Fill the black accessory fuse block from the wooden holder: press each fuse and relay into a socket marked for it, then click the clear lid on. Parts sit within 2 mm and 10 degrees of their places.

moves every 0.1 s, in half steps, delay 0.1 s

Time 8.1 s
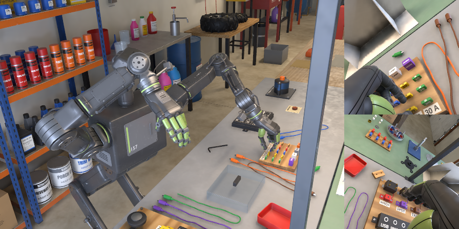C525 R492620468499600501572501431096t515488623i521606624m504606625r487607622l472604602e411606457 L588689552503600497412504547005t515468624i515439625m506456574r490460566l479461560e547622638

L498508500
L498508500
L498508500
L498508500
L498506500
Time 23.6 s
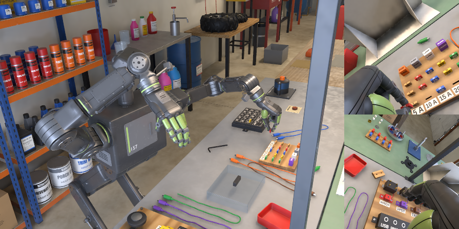C525 R492620468499600501572501431096t515488623i521606624m504606625r487607622l472604602e411606457 L595677581504600496412505547000t515461624i517446625m507455563r490458557l478459551e540661656

L480490610
L481494606
L479502606
L479506606
L481512606502498500500e453552507
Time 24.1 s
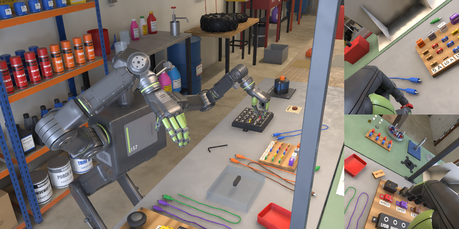C525 R492619468500600501572501431096t515488623i521606624m504606625r487607622l472604602e411606457 L590676611504600496412505547000t515461624i517446625m507455563r490457556l478459551e528682660

L482522601
L486534577
L491542547
L497532520
L499520504
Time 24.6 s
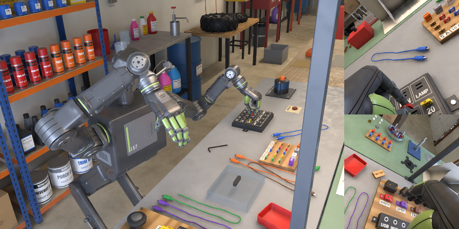C525 R492619468499600501572501431096t515488623i521606624m504606625r487607622l472604602e411606457 L587685628504600497411505546000t515461624i517446625m507455563r490457556l478459551e518693660

L499510498
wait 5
L500498498
hold
L500498498
hold
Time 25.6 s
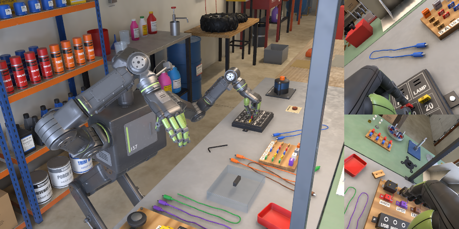C525 R492619468500600501572501431096t515488623i521606624m504606625r487607622l472604602e411606457 L587686628504600497411505546000t515461624i517446625m507455563r490457556l478459551e517693660

hold
L499498498498496493500
L498500500496494489500
L498502500
L500502500
L500506498
